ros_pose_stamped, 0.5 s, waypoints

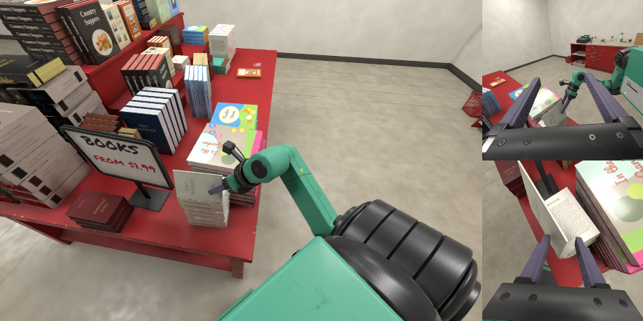R 422 -177 261, 54 30 -79, 21 -95 -22, 44. L 394 97 621, -3 -100 -7, -100 3 1, 80. Camera 117 -45 755, 54 -38 -75, -58 -82 0
right_pose: {position: {x: 0.4218, y: -0.1773, z: 0.2614}, orientation: {x: -0.943, y: -0.069, z: -0.295, w: 0.139}}
right_gripper: {position: 0.0440}
left_pose: {position: {x: 0.3943, y: 0.0972, z: 0.6206}, orientation: {x: 0.512, y: -0.523, z: 0.472, w: 0.492}}
left_gripper: {position: 0.0800}

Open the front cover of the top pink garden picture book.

right_pose: {position: {x: 0.4398, y: -0.1990, z: 0.2407}, orientation: {x: -0.932, y: 0.135, z: -0.274, w: 0.198}}
left_pose: {position: {x: 0.3933, y: 0.0974, z: 0.6209}, orientation: {x: 0.511, y: -0.523, z: 0.473, w: 0.491}}
